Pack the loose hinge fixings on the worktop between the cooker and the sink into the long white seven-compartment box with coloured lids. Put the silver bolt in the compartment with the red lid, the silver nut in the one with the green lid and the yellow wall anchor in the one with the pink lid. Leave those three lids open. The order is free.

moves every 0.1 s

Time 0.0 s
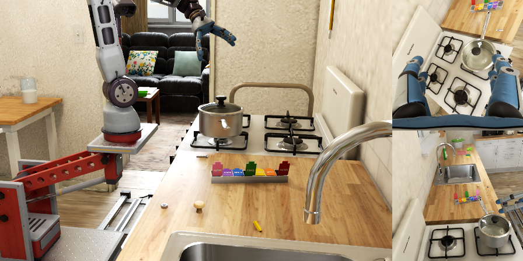C517 R518544658547571447412534467126t518426647i518574647m482574647r482426647e404482651

hold
B500496500
B500487500
B500474500
B500461500
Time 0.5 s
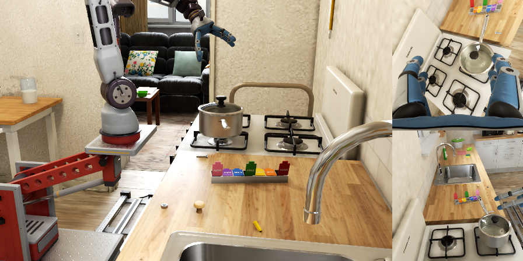C517 R517544653547571447412534467126t518426647i518574647m482574647r482426647e404482646

B500451500
B500444501
B500439501
B500437501
B500438500
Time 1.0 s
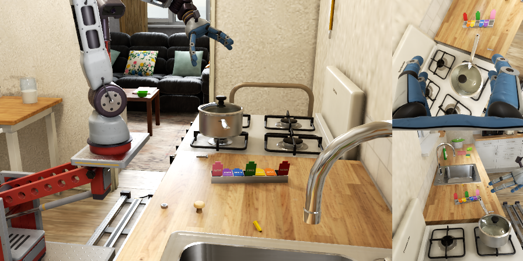C517 R513544623547571448412534467126t518426647i518574647m482574647r482426647e399482615

B500443500
B500450500
B500459501
B500469501
B500481500
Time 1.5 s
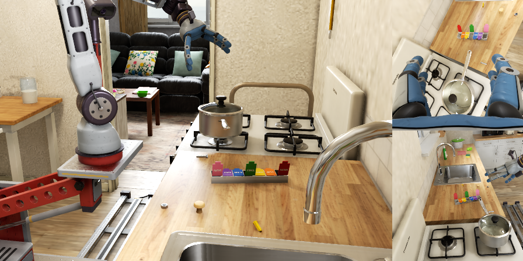C517 R509544598548571448412534467126t518426647i518574647m482574647r482426647e395482590

hold
hold
hold
hold
hold
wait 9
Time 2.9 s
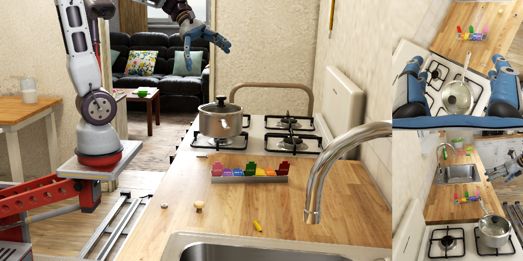C517 R508544596548571448412534467126t518426647i518574647m482574647r482426647e395482588

R499512497509503500500t500502500i500498500m500498500r500502500
R498524493518507501500t500506500i500494500m500494500r500506500
R497528491526510503500t500509500i500491500m500491500r500509500
R497528492530512505500t500510500i500490500m500490500r500510500
R498527491531515505500t500509500i500490500m500490500r500510500
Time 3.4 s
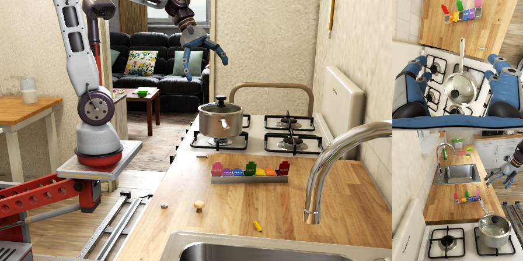C517 R507556593538588470408537493113t518435647i518564647m482564647r482436647e392482592

R500528490530518505500t500507500i500490500m500490500r500510500
R500532488525523503500t500506500i500489500m500489500r500511500
R500536487519527501500t500505500i500489500m500489500r500511500
R499538487514530500500t500506500i500489500m500489500r500511500
R499538486511532499500t500507499i500489495m500489495r500511495
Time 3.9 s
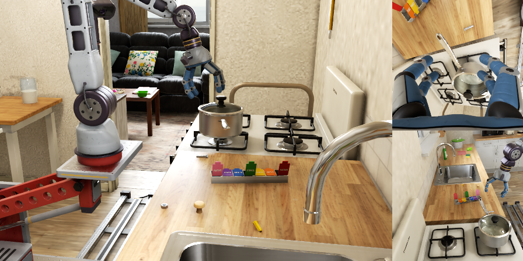C517 R507573588528596495414527543089t518445647i518550647m482550647r482450647e401481596

R500538485510532498500t500508500i500489491m500489491r500511491
R500539485509532498500t500508499i500489487m500489487r500511487
R499540485508532498500t500509495i500490488m500490488r500510488
R499541485508532498500t500509491i500490492m500490492r500510492
R500544485508532497500t500509488i500490496m500490496r500510496
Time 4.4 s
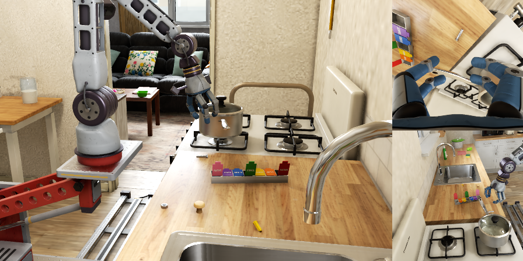C517 R507596579528596495462516591054t518460642i518530632m482530632r482470632e413480595

R501547485508531497500t500509489i500494499m500494499r500509499
R502545488509527498500t500510493i500495500m500495500r500505500
R503542491509521499500t500508497i500496500m500496500r500503500
R503532495506513500500t500507499
R503522498503507500500t500506500
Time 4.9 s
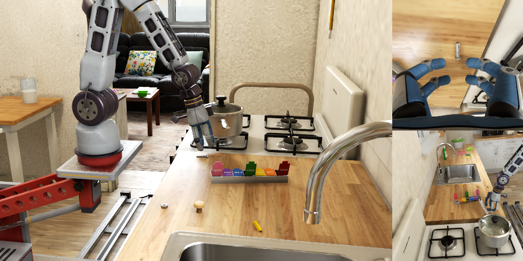C517 R508619573528596497506501600032t518474631i518522631m482522631r482478631e435483589

R502511500
R501503500501500500500t500503500
hold
R500500500
hold
hold
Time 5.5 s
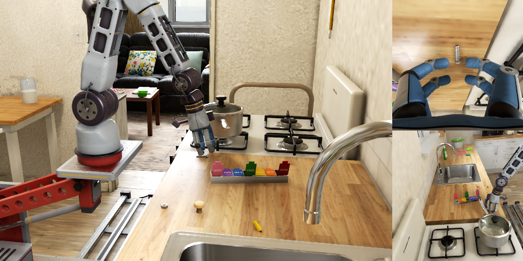C517 R508622573528596498508500600027t518479631i518521631m482521631r482478631e438484588

hold
R501507500500499500500
R502514500500498500500
R502515500
R501511500
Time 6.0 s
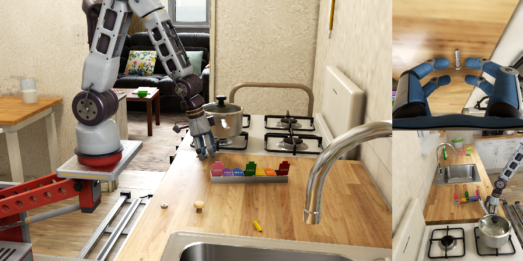C517 R509627573528596498506500600027t518479631i518521630m482521631r482478631e443486587

R501506500
hold
Ri500501501
Rt500499501i500501502
Rt500500501i500500502m500498500r500502500
R500503501t500503501i500496501m500495500r500505500
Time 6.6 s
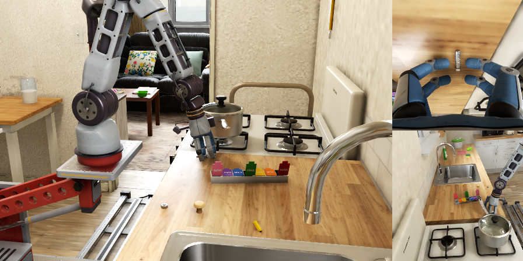C517 R509628573527596498506500600026t518479629i518521629m482520631r482479631e444486587

hold
Rt500503501m500495500r500505500
Rt500502501i500497501m500495500r500505500
Rt500502501i500497501m500495500r500505500
R500503501500500500500t500502502i500497502m500495500r500505500
